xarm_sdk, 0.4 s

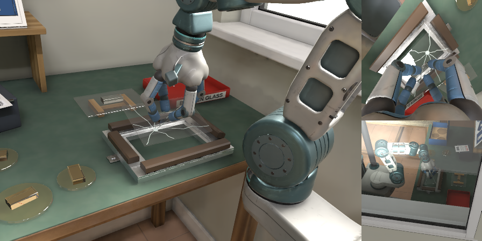R 476 101 882, 20 6 -98, 97 10 20, 13, tips 0 -14 152, 34 0 158, 0 18 154, -34 0 158. Camera -89 386 1203, 77 -43 -47, -45 -89 8
arm.set_servo_cartesian([475.9, 101.3, 882.3, 168.3, -2.5, 96.2])
arm.set_gripper_position(68)
arm.move_thumb(0.0, -14.0, 151.9)
arm.move_index(33.7, 0.0, 158.0)
arm.move_middle(0.0, 17.9, 154.5)
arm.move_ring(-33.8, 0.0, 157.9)

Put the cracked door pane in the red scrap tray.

arm.set_servo_cartesian([525.9, 66.0, 917.9, 161.3, -1.2, 96.0])
arm.set_gripper_position(0)
arm.move_thumb(0.0, -8.0, 148.9)
arm.move_index(0.7, 0.0, 142.0)
arm.move_middle(0.0, -2.7, 141.6)
arm.move_ring(-0.8, 0.0, 141.9)
